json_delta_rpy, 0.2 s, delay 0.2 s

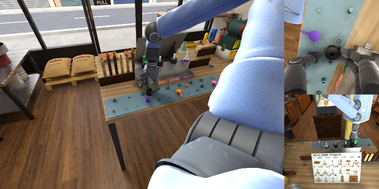R 542 -557 848, 3 0 -100, 98 -17 3, 52, tips 0 -38 177, 15 36 178, -15 36 178. Base. Camera 114 -67 1375, 54 -52 -66, -70 -71 0

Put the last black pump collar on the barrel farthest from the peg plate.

{"arm": {"position": {"x": -0.3, "y": 0.4, "z": -1.8}}}
